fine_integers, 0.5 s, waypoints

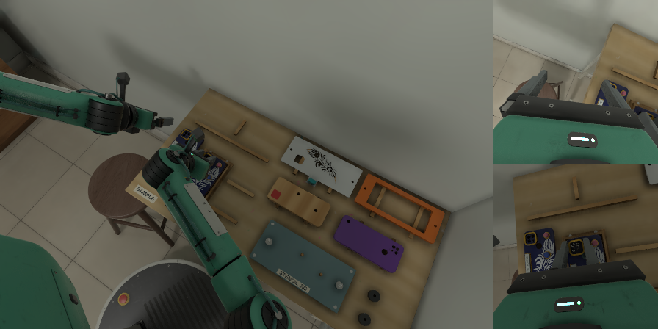R 458 309 43, 55 26 -79, 42 -91 0, 30. L 387 502 70, 45 35 -82, 61 -79 0, 110. Base. Camera 365 -61 804, 21 34 -91, 84 -55 -1
45807,30865,4309,-27847,-6159,-9419,2988,38687,50223,6993,-26785,-9150,-8365,11000,0,0,0

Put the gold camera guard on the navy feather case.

45971,30954,3423,-27819,-6162,-9413,2583,38649,50214,6988,-26783,-9152,-8367,11000,2,2,0
